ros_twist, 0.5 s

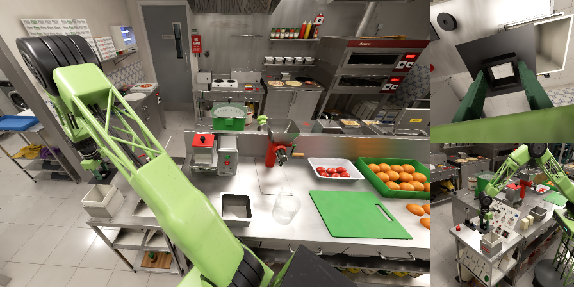R 866 112 200, 0 0 -100, -68 74 0, 51. Camera -1 131 871, 55 -58 -60, -73 -69 0

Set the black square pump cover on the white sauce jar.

twist: {linear: {x: -0.094, y: 0.107, z: -0.022}, angular: {x: 0.01, y: 0.00, z: -0.08}}
gripper: {position: 0.043}
